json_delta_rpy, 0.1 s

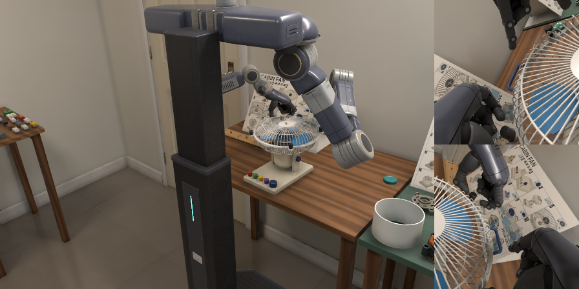R 403 -116 213, 4 6 -100, 64 76 7, 69, tips 16 -12 123, 15 102 125, 6 43 74, -10 40 66, -22 39 59. L 407 61 175, 5 -5 -100, -72 69 -7, 17, tips 17 -24 107, 17 -70 108, 7 -43 74, -10 -40 66, -21 -39 59. Base. Camera -843 -822 811, 63 64 -44, 69 -72 -6

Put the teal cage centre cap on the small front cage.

{"right": {"position": {"x": 1.3, "y": -3.4, "z": 0.5}, "grip": 0.66, "thumb": {"thumb_x": -0.9, "thumb_y": 7.4, "thumb_z": 0.8}, "index": {"index_x": -1.1, "index_y": -12.0, "index_z": 1.7}}, "left": {"position": {"x": -0.2, "y": 0.3, "z": 3.6}}}
